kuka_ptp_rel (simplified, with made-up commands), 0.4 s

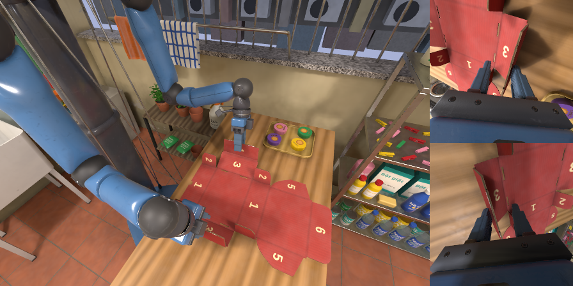R joints 10 5 106 24 -107 -1, 478 -199 1011, 12 38 -92, 0 92 38, 41. L joints 1 4 108 23 -103 7, 476 140 1011, 12 -38 -92, 0 92 -38, 40. Torso joints 830. Base. Camera 630 -379 1574, -32 63 -71, 91 41 -5

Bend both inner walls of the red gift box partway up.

R: PTP_REL {A1 -11.69, A2 -4.13, A3 8.14, A4 -5.13, A5 7.07, A6 10.58}
R: GRIP(40.3)
L: PTP_REL {A1 -12.53, A2 -1.84, A3 5.51, A4 -7.04, A5 6.35, A6 11.25}
L: GRIP(39.8)
